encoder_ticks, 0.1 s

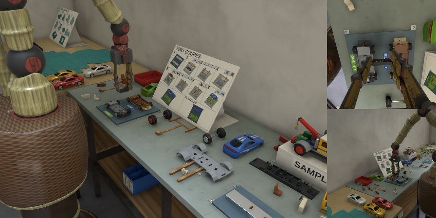R joints -8 -4 39 110 1 34 99, 444 64 108, -1 0 -100, 100 -1 -1, 45. Torso joints 192. Base. Camera -158 -1096 647, 52 72 -46, 81 -58 1
1952,2005,2493,3304,2055,2439,3172,45,192,0,0,2048

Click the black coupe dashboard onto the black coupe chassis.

2012,1961,2510,3365,2045,2410,3114,27,192,0,0,2048
